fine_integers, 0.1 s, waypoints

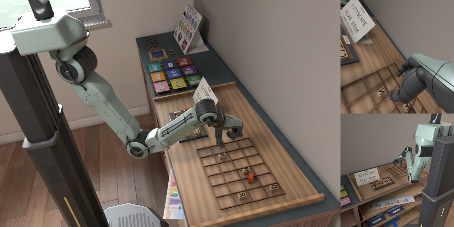R 601 -121 948, 1 -2 -100, 89 46 0, 31, tips 19 21 149, 20 91 150, 8 52 90, -13 49 80. Base. Camera 280 -1024 1802, 9 81 -58, 98 -19 -12
60129,-12120,94840,16171,26716,-198,3102,1931,2144,14856,1992,9074,14967,782,5240,8952,-1326,4859,7963,0,0,0

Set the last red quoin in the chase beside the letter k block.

62478,-21488,94015,11879,27902,-719,3126,1918,2154,14856,1971,9089,14961,776,5247,8970,-1332,4902,7929,0,-1,-3
